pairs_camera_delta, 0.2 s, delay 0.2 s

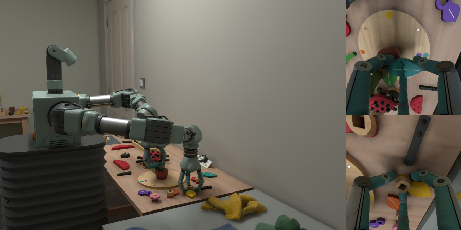R 73 321 1324, -1 99 16, 12 16 -98, 35, tips 0 -26 145, 23 12 145, -21 12 145. L -89 229 1414, 11 97 22, -53 24 -81, 45, tips 0 30 146, 26 -14 146, -28 -16 147. Base. Camera 549, 1 -99 -17

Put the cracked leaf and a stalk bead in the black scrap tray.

R: position x=+1 y=-56 z=-9 rotation rx=+0.0 ry=+0.0 rz=+0.1 grip=+3 thumb thumb_x=+0 thumb_y=-1 thumb_z=+1 index index_x=+2 index_y=+1 index_z=+1 middle middle_x=-3 middle_y=+2 middle_z=+1 | L: position x=+0 y=-33 z=-5 grip=-15 thumb thumb_x=+0 thumb_y=-7 thumb_z=-2 index index_x=-9 index_y=+3 index_z=-3 middle middle_x=+11 middle_y=+7 middle_z=-4 | base forward=+0 left=+0 turn_left=+0.0
